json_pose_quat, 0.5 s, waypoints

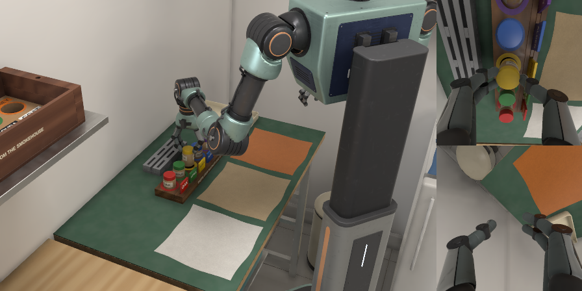R 486 -209 164, 33 4 -94, -11 99 0, 44, tips 0 -31 146, 12 30 146, -12 30 147. L 428 329 103, 0 0 -100, -75 -66 0, 32, tips 0 24 145, 12 -25 147, -12 -25 147. Base. Camera -1022 882 1106, 77 -35 -54, -41 -91 2
{"right": {"position": [0.486, -0.209, 0.164], "rotation": [0.166, -0.054, 0.985, 0.010], "gripper": 0.044, "thumb": [0.000, -0.031, 0.146], "index": [0.012, 0.030, 0.146], "middle": [-0.012, 0.030, 0.147]}, "left": {"position": [0.428, 0.329, 0.103], "rotation": [0.000, 0.910, -0.414, -0.002], "gripper": 0.032, "thumb": [0.000, 0.024, 0.145], "index": [0.012, -0.025, 0.147], "middle": [-0.012, -0.025, 0.147]}, "base": [0.000, 0.000, 0.000]}

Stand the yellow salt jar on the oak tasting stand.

{"right": {"thumb": [0.000, -0.030, 0.146], "middle": [-0.012, 0.031, 0.147]}, "left": {"position": [0.428, 0.329, 0.100], "rotation": [0.000, 0.910, -0.414, -0.001], "gripper": 0.017, "thumb": [0.000, 0.009, 0.140], "index": [0.012, -0.012, 0.143], "middle": [-0.012, -0.012, 0.143]}}
